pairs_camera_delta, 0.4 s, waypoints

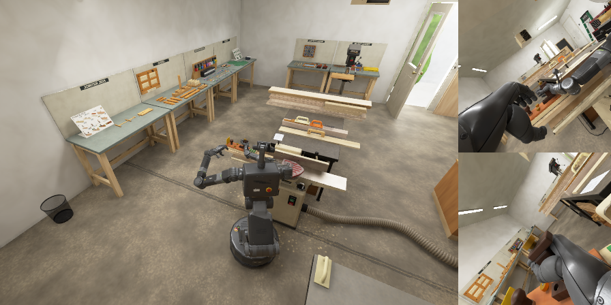R 143 -138 2416, -69 -51 51, 72 -46 51, 0, tips 14 48 120, 22 48 125, 5 46 123, -13 47 122, -29 52 108. L -41 -5 2154, 44 36 82, -54 84 -8, 58, tips 15 -10 124, 21 -83 125, 4 -83 125, -13 -83 121, -27 -86 109. Base. Camera 2289, -1 -80 -59

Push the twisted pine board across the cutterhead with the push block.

R: position x=-16 y=+24 z=-10 rotation rx=+2.8 ry=-1.0 rz=+1.2 thumb thumb_x=+8 thumb_y=+39 thumb_z=-29 index index_x=-4 index_y=-27 index_z=-17 middle middle_x=+0 middle_y=-10 middle_z=-7 ring ring_x=+0 ring_y=+1 ring_z=+0 little little_x=+2 little_y=+0 little_z=+0 | L: position x=-1 y=-1 z=+4 rotation rx=-0.2 ry=+0.0 rz=+0.0 grip=-1 thumb thumb_x=+0 thumb_y=+0 thumb_z=+0 index index_x=+0 index_y=+0 index_z=+0 ring ring_x=+0 ring_y=-1 ring_z=+0 little little_x=+0 little_y=+1 little_z=-1 | base forward=+0 left=+0 turn_left=+0.0
